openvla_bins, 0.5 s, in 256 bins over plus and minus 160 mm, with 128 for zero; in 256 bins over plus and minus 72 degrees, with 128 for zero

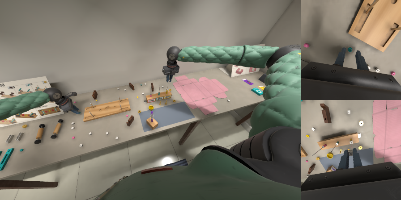R 147 -157 793, 0 65 76, 95 -23 20, 13. L -580 86 792, 14 58 81, 54 64 -55, 31. Base. Head -17 49. Camera 695, 0 -65 -76

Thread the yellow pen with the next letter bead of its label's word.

129 130 130 128 128 128 20 128 129 130 128 128 128 73 128 128 128 128 128
